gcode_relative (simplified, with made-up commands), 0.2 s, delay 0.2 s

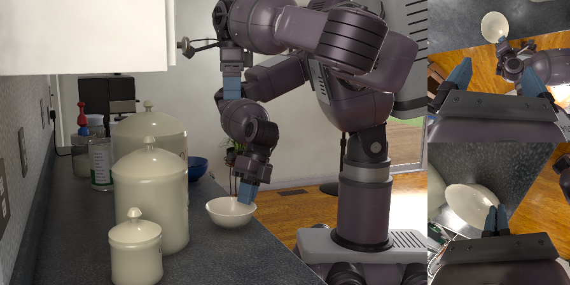R 418 289 54, 24 25 -94, -65 -67 -35, 2. L 453 314 330, 0 0 -100, 0 -100 0, 94. Camera 447 1319 429, 5 -98 -21, -100 -5 -1

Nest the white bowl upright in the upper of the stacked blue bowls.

T1 G91 G1 X-1.0 Y-19.2 Z26.4 A0.0 B0.0 C0.0 S0.0
